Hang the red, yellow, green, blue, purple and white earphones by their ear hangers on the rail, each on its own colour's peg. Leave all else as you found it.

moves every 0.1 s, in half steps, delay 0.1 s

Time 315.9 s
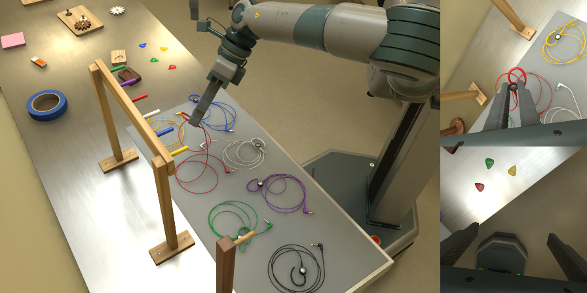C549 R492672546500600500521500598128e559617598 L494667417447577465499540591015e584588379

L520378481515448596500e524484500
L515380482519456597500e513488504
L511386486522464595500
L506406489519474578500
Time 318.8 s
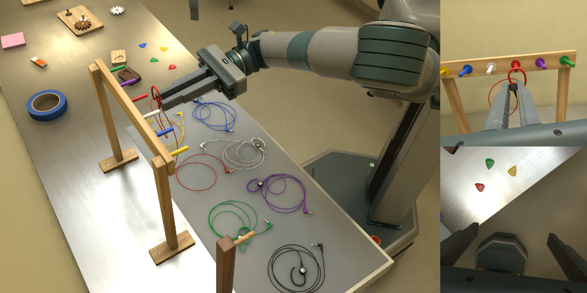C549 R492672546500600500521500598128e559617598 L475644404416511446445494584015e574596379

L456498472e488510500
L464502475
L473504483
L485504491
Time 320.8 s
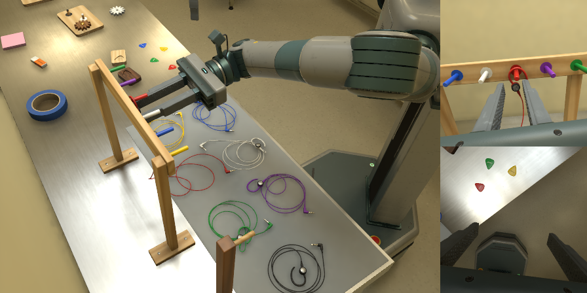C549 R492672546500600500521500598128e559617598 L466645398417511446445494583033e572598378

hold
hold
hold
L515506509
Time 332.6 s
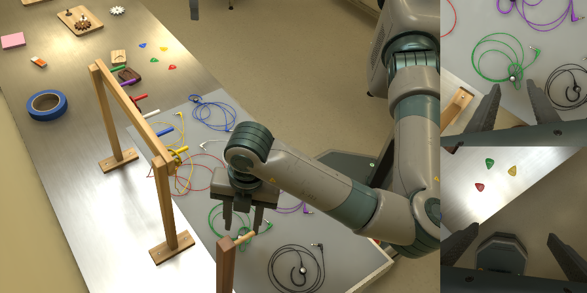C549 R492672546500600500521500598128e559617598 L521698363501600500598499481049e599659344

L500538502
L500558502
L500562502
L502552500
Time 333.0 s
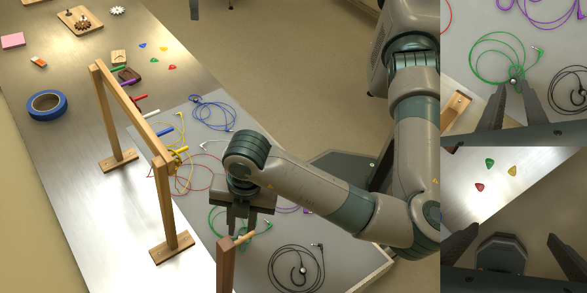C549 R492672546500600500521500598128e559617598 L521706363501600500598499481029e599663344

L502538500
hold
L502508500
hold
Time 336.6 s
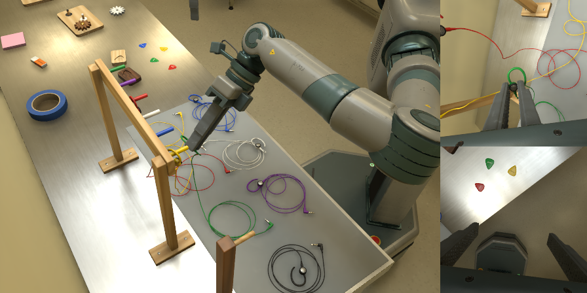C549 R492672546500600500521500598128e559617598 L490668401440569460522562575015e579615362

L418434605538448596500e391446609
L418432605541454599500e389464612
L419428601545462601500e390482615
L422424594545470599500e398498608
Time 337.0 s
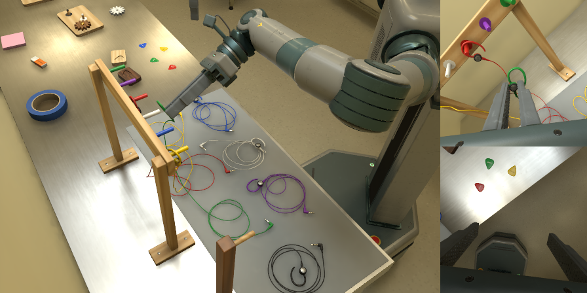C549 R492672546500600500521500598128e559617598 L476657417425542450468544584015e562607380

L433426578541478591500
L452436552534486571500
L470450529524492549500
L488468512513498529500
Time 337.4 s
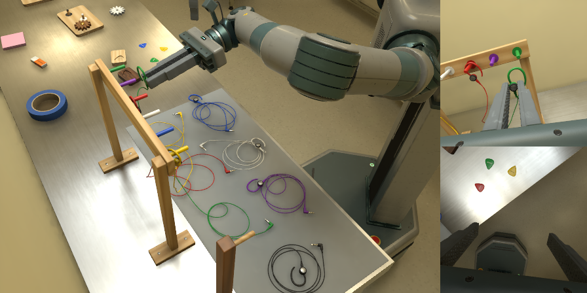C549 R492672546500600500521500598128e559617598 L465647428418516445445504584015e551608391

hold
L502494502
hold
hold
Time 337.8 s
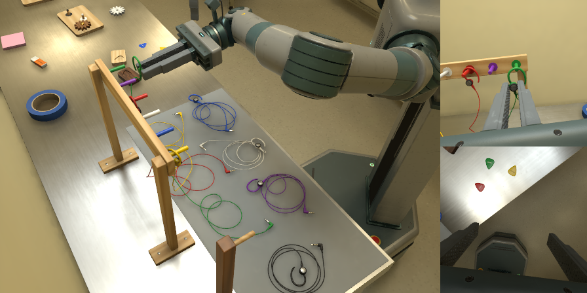C549 R492672546500600500521500598128e559617598 L464644429417511446445496584015e551608391

hold
hold
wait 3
L500496500
L489498494
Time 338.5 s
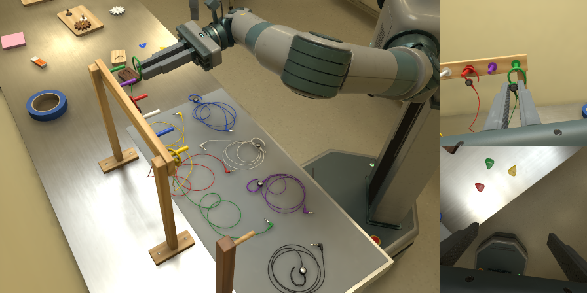C549 R492672546500600500521500598128e559617598 L464644429417511446445496584015e551608391

L474498485504500503500
L463500477
L458498472
L458498472
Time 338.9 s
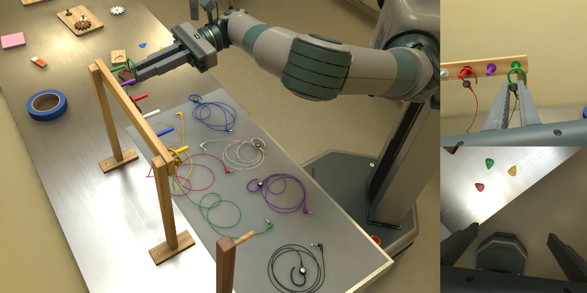C549 R492672546500600500521500598128e559617598 L460644427417511446445495583015e551609391

L462498475
L469500482
L478504488
L487504492
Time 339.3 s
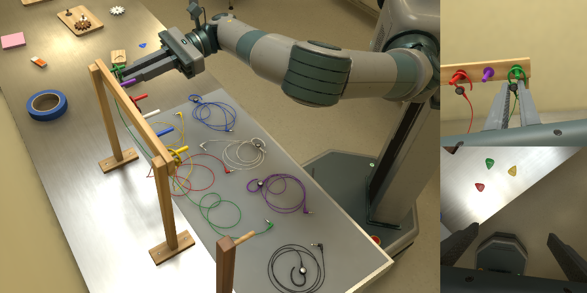C549 R492672546500600500521500598128e559617598 L453645422417511446445494583015e551611389

L496504497500500500518
hold
hold
hold
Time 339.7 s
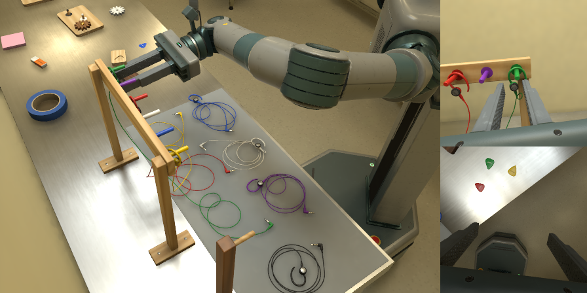C549 R492672546500600500521500598128e559617598 L452646421417511446445494583033e550612389

hold
hold
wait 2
L517508509
L533520522498500498500
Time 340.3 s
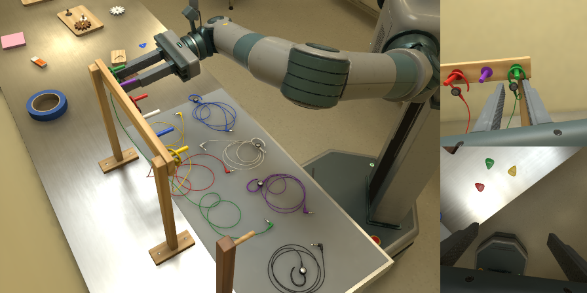C549 R492672546500600500521500598128e559617598 L452646421417511446445494583033e550612389

L557542543497502485500
L576556562494504466500
L587564580490510443500
L589564593487516423515
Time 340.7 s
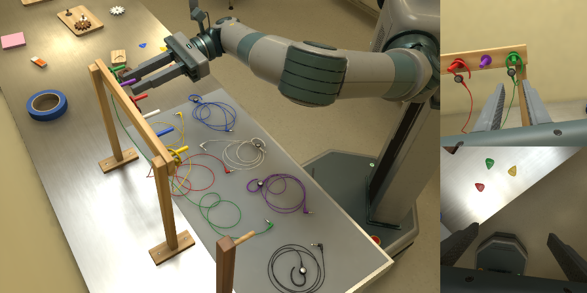C549 R492672546500600500521500598128e559617598 L460653428417518447446502584033e549610392

L587564603488522408500e498458544
L582564610489530403500e496462548
L577564615491538401500e490474545
L572566618495544402500e482486546
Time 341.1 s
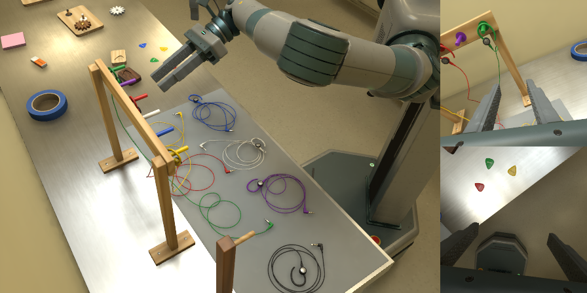C549 R492672546500600500521500598128e559617598 L473664444428552454465530589048e549604399

L570568620501552405500e474502542
L566572619506556408500e465520538
L561580616512562411500e458540533
L554588609517564416500e450560530
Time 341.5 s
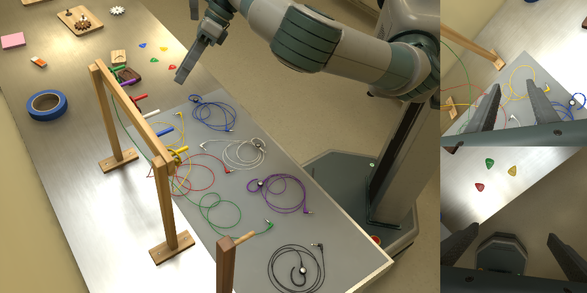C549 R492672546500600500521500598128e559617598 L484675462454584470509538592048e544605405

L544600595522566421500e448580519
L535604577527564430500e451582514
L523592553526554446500e464566510
L515570531523540461500e475550504
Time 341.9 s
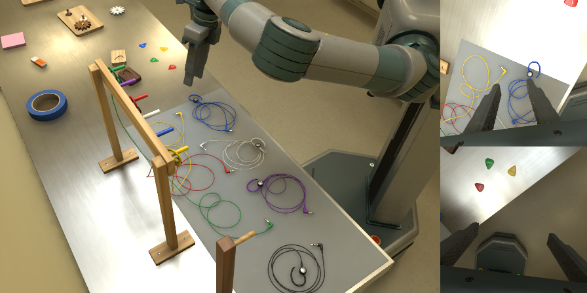C549 R492672546500600500521500598128e559617598 L490691477488599491553514584048e537616408

L508540514514524478500
hold
hold
hold
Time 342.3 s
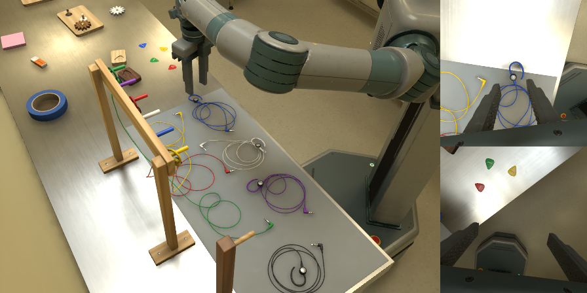C549 R492672546500600500521500598128e559617598 L491698479500600500565500576048e536619408

hold
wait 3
L502500500
hold
hold
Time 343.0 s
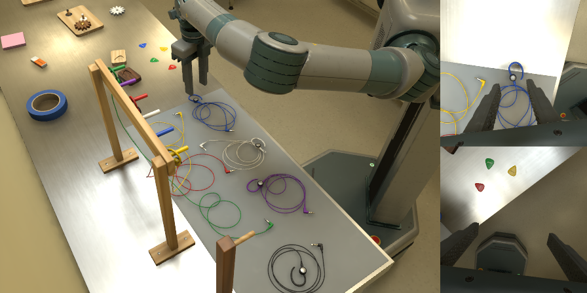C549 R492672546500600500521500598128e559617598 L491698479500600500565500576048e536620407

L502518500500500500480
L500538500500502500500e492510509
L500556500e492510513
L500562500e489512514
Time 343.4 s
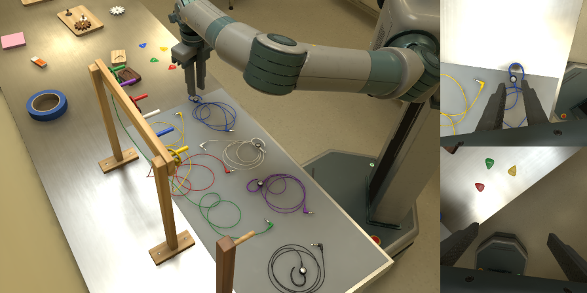C549 R492672546500600500521500598128e559617598 L491704479501600500565500576028e535621408

L502552502500502500500
L502538502
hold
L502508500
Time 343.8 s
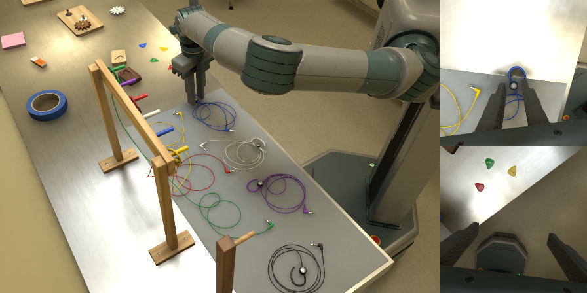C549 R492672546500600500521500598128e559617598 L490711479501600500566500575028e534622409

hold
L504500501
L504500501500500502483
hold
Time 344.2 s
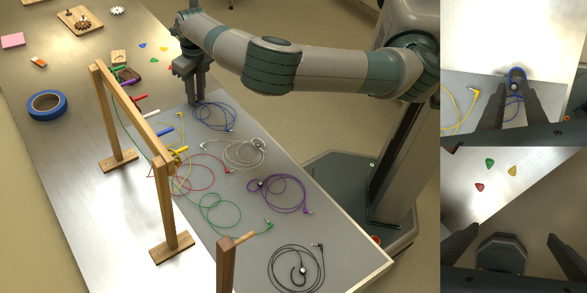C549 R492672546500600500521500598128e559617598 L491711479501600500566500575027e534622409

hold
L502498500500500500500
hold
L502498500500500500496
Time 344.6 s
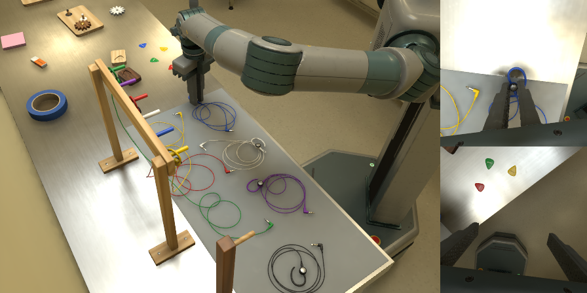C549 R492672546500600500521500598128e559617598 L491712479500600500566500575015e534622409

hold
hold
L503476496
L504450491498498502500
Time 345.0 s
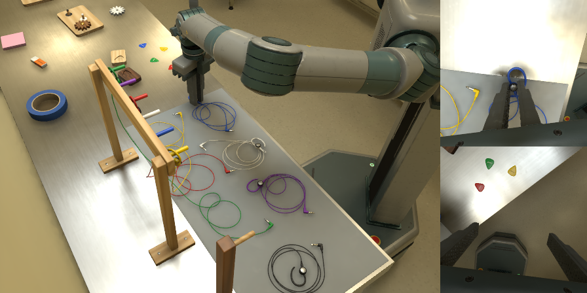C549 R492672546500600500521500598128e559617598 L491711479500600500566500575015e534622409

L506410467494490509500
L510382441488480520500e547434462
L516368411482464535500e569418445
L518370389477452547500e580416437
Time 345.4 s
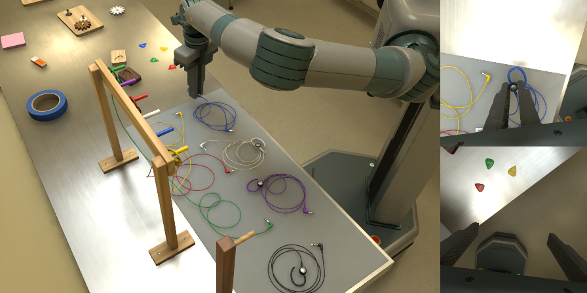C549 R492672546500600500521500598128e559617598 L491695471491599495558509581015e541612403

L518380373478446557500e589422433
L518390363481444564500e592436429
L518398355484444568500e593456421
L518404351487444573500e590476418
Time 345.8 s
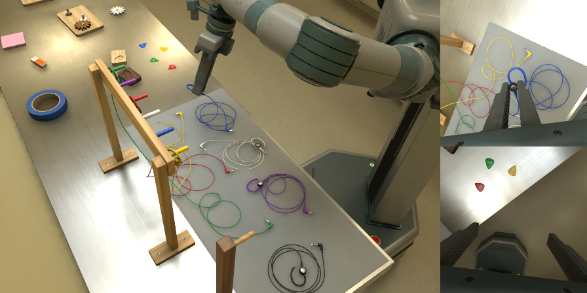C549 R492672546500600500521500598128e559617598 L494677450463590477525533591015e557601390

L517410349491448576500e587498412
L517414347494450578500e582520407
L513416344500454581500e579544400
L512418344503458584500e578568394
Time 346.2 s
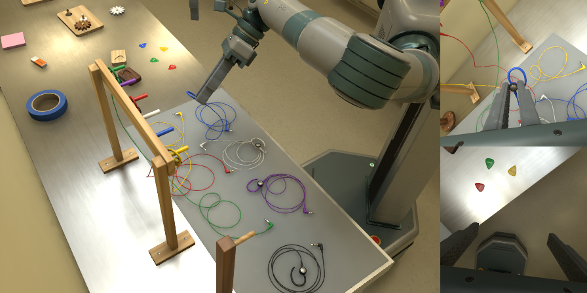C549 R492672546500600500521500598128e559617598 L497664425438568461484538591015e571603374

L508422341505464586500e577600388
L506424341507468587500e577632388
L499428345509474587500
L491432354512480583500
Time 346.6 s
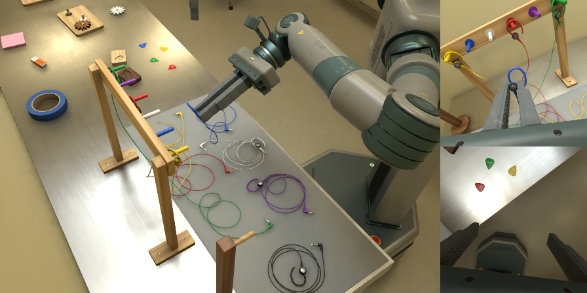C549 R492672546500600500521500598128e559617598 L497652400421537450454518587015e585622356

L486444384508486568500
L484458418505490552500
L488474455
hold
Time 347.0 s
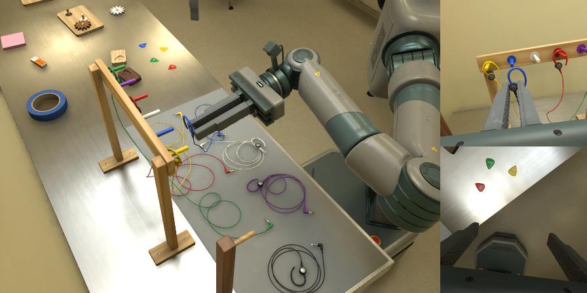C549 R492672546500600500521500598128e559617598 L494644384417513446446498584015e593643347

L499492494499500506500
hold
hold
hold
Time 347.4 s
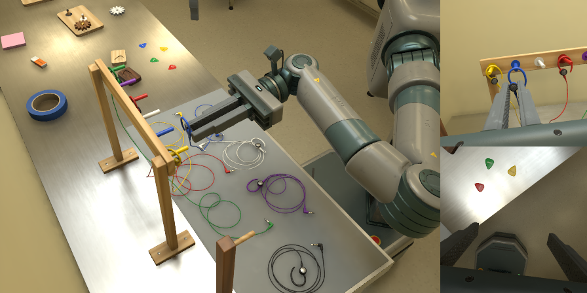C549 R492672546500600500521500598128e559617598 L494644383416511446446497584015e594645347

hold
hold
hold
L489498494
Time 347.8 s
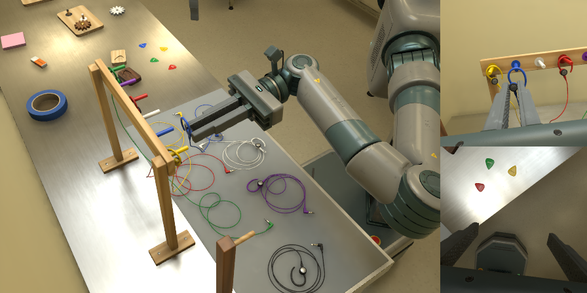C549 R492672546500600500521500598128e559617598 L494644383416511446446497584015e594645347

L474498485
L461498477
L458496474
L458496474
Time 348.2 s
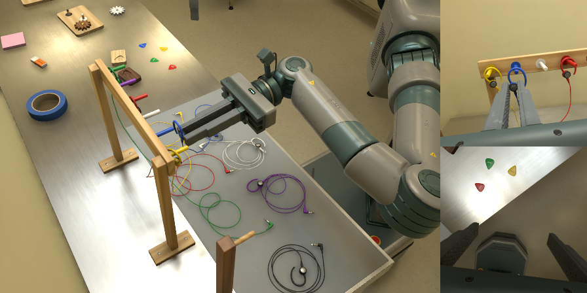C549 R492672546500600500521500598128e559617598 L488644380417511446445497584015e593645347

L462498475
L469502480
L478504486
L489504492
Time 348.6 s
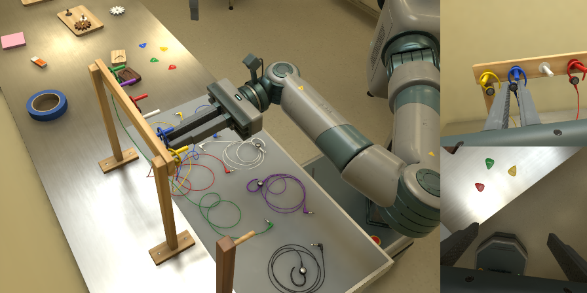C549 R492672546500600500521500598128e559617598 L483645376416511446446497584015e593644347

L496502497500500500518
hold
hold
hold
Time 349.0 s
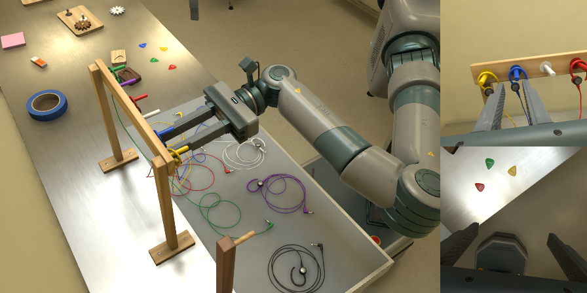C549 R492672546500600500521500598128e559617598 L482645375416511446446497584033e593644347

hold
hold
hold
hold
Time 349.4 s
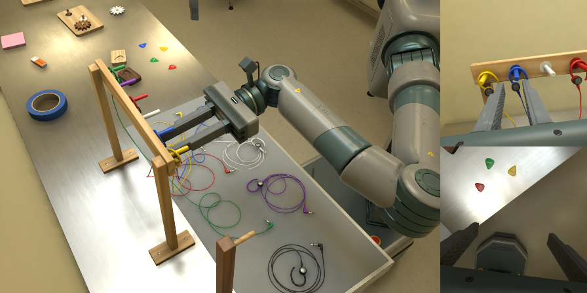C549 R492672546500600500521500598128e559617598 L482645375417511446446497584033e593644347

hold
hold
hold
hold
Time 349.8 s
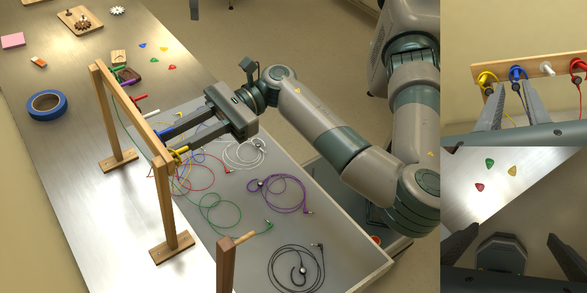C549 R492672546500600500521500598128e559617598 L482645375416511446446497584033e593644347

hold
hold
hold
hold
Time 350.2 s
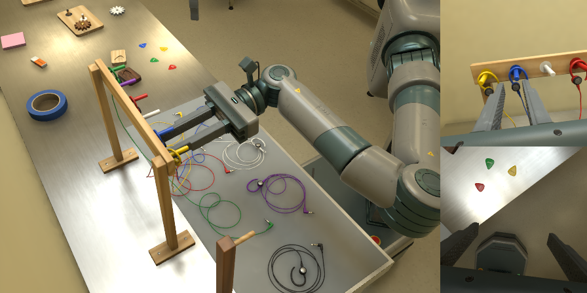C549 R492672546500600500521500598128e559617598 L482645375416511446446497584033e593644347

L518510511
L535524520500500498500
L564544538508500487500
L588560552518500477500
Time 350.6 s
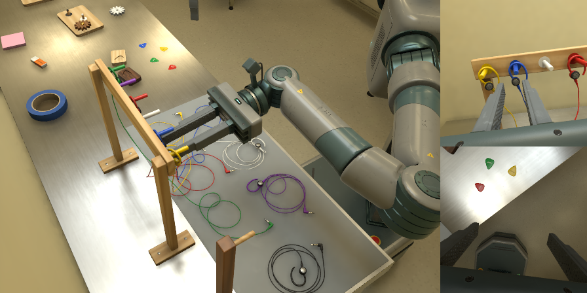C549 R492672546500600500521500598128e559617598 L486649378417513446445498584033e593646347

L605570561532498459500
L617574563543496443515
L621576562549496431500
L625576563554496426500
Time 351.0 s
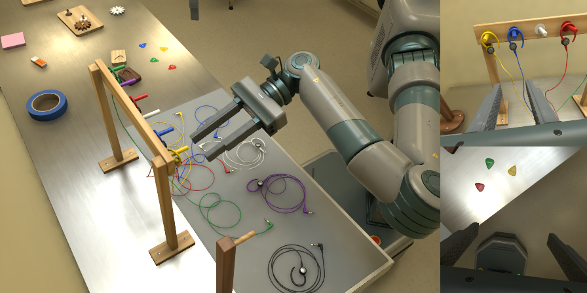C549 R492672546500600500521500598128e559617598 L503661387425544451444495582048e594643347

L627580561554494424500
L626584559554494422500
L620594556554492422500
L611602550554492422500
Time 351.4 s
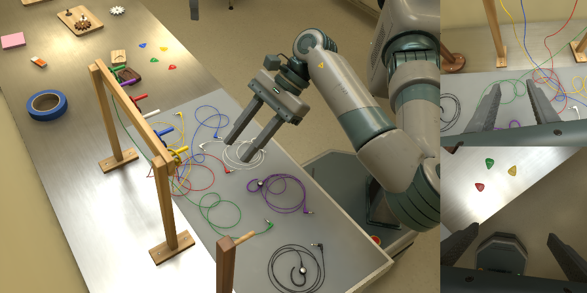C549 R492672546500600500521500598128e559617598 L522675397452582468439495579048e595640347

L594612541554492424500
L573614533549492428500
L549600523541494440500
L528576513528496456500
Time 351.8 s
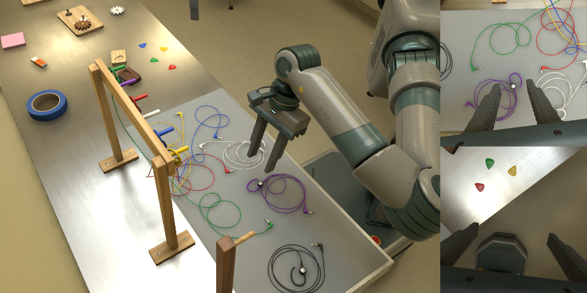C549 R492672546500600500521500598128e559617598 L534693402489599492435499576048e596647346

L515544507517498475500
hold
hold
hold
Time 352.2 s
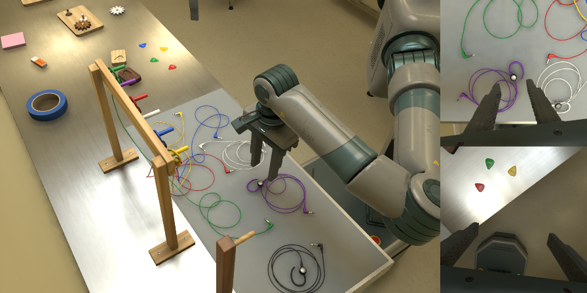C549 R492672546500600500521500598128e559617598 L536698403500600500434500575048e596649346

hold
L500518502500500500480
L500536502
L500556500
L500562500
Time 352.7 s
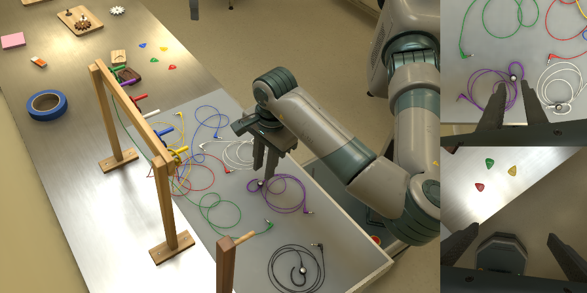C549 R492672546500600500521500598128e559617598 L535702403501600500434501575028e596651346

L502552500
L502536502
L502520500
hold
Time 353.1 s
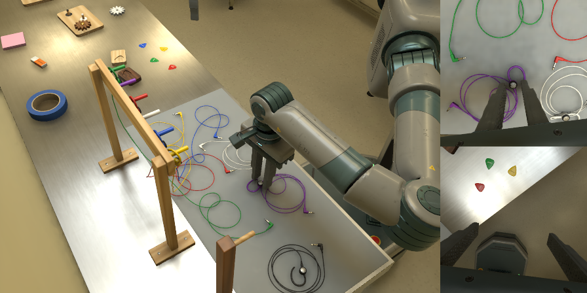C549 R492672546500600500521500598128e559617598 L535710403501600500434501575028e596653345

hold
hold
L504498503500500500484
hold
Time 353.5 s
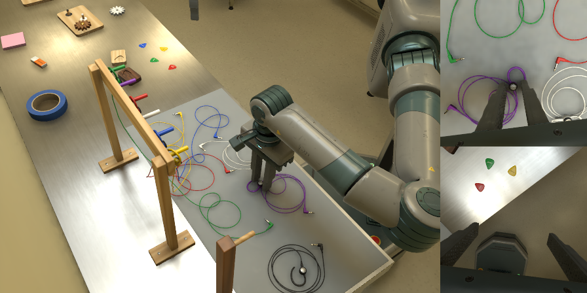C549 R492672546500600500521500598128e559617598 L535711403501600500434500575028e596654345

hold
hold
hold
L502498500500500502496
hold
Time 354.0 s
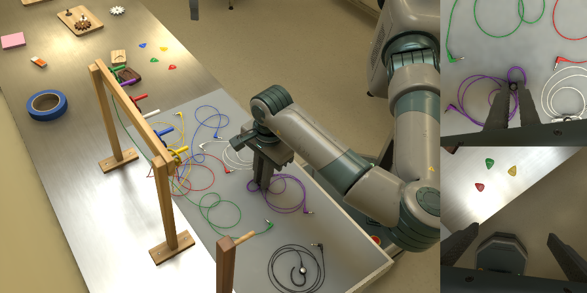C549 R492672546500600500521500598128e559617598 L535711403501600500434500575015e596654345

hold
L502498500500500500500
hold
hold
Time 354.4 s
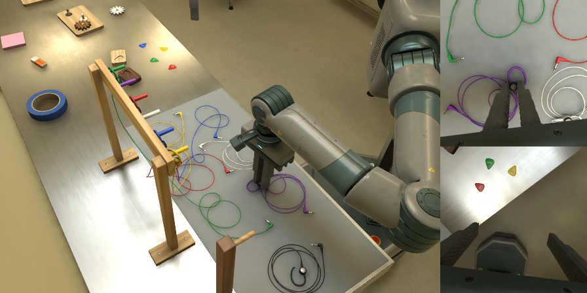C549 R492672546500600500521500598128e559617598 L535711403500600500434500575015e597654345

L502474502
L495446505497500504500
L478402512492502513500e478432512
L456370519483502527500e468402523
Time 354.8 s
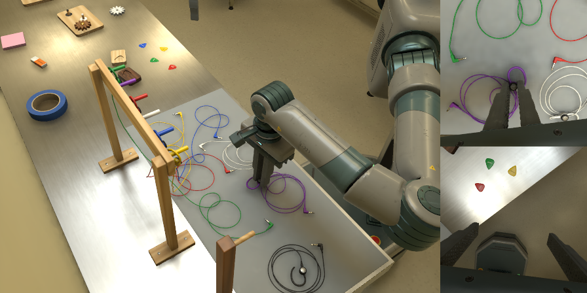C549 R492672546500600500521500598128e559617598 L534705403498600499434500575015e595650346

L432352529470504543500e460372533
L412350535461506558500e455358547
L395358540453506569500
L385366543450508574500
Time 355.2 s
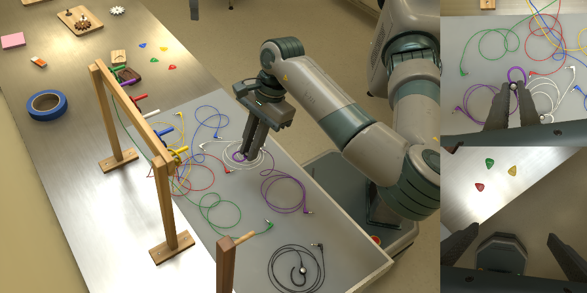C549 R492672546500600500521500598128e559617598 L521682407471594480436497577015e589629352

L374374545448508576500
L368380546448508576500e430382595
L362386545448508576500e421402604
L358392542448506576500e412426606
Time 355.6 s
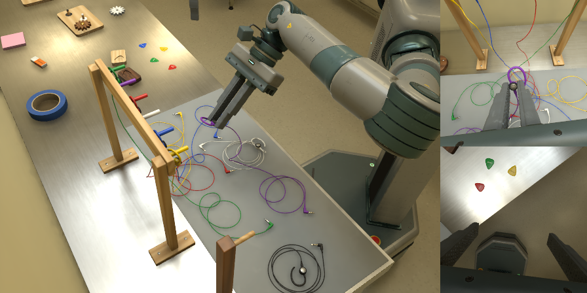C549 R492672546500600500521500598128e559617598 L500663414437565457440495580015e578608367

L356398533448506574500
L362406524449506570500
L388424513457504557500
L420444502468504543500
